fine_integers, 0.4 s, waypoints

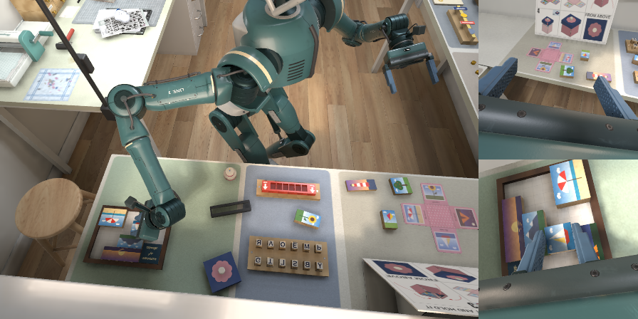R -38 -679 53, -59 -35 -73, -51 86 0, 38. L 446 131 254, 68 -65 -34, -73 -64 -22, 110. Base. Camera 389 -701 907, -31 40 -86, 81 58 -2
-3807,-67856,5347,6404,-23209,2458,3818,44611,13141,25435,20639,-11364,15922,11000,0,0,0

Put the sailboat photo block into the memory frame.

-3786,-67887,3970,6410,-23213,2455,3226,44617,13140,25434,20639,-11364,15923,11000,-5,1,2
